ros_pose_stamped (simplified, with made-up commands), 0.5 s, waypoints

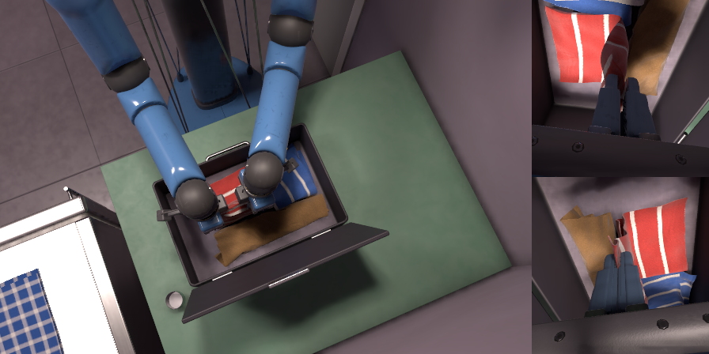R 464 -152 165, 3 5 -100, -100 -2 -3, 4. L 462 -53 165, 3 -16 -99, 100 1 3, 9. Base. Camera 672 -101 1339, -21 8 -97, 37 93 0
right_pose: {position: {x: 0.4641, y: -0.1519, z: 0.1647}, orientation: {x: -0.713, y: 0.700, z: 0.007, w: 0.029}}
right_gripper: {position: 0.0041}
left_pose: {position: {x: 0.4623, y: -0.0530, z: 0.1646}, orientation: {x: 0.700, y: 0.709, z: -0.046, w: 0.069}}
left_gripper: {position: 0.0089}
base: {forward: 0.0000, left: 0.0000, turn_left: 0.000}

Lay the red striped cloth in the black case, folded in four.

right_pose: {position: {x: 0.4791, y: -0.1526, z: 0.1377}, orientation: {x: -0.713, y: 0.700, z: 0.015, w: 0.021}}
right_gripper: {position: 0.0062}
left_pose: {position: {x: 0.4764, y: -0.0537, z: 0.1376}, orientation: {x: 0.697, y: 0.713, z: -0.053, w: 0.059}}
left_gripper: {position: 0.0048}
base: {forward: 0.0000, left: -0.0001, turn_left: 0.000}
